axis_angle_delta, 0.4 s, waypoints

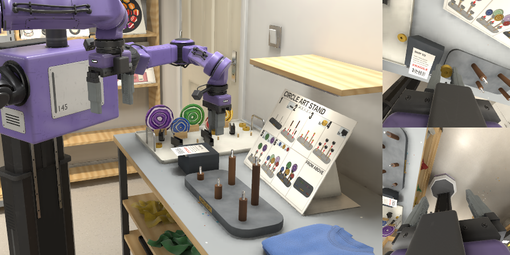R 404 -129 359, 0 0 -100, 0 -100 0, 94. L 379 353 164, -1 0 -100, 93 -36 0, 27. Base. Camera 1250 -943 665, -57 76 -30, 80 60 0

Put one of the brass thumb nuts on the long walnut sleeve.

right position: 0.0 0.0 0.0; rotation: 0.77 0.63 -0.04 0.1
left position: 11.1 -7.6 3.3; rotation: -0.02 -0.06 1.00 4.5; gripper: 1.9
base: 0.0 0.0 0.0
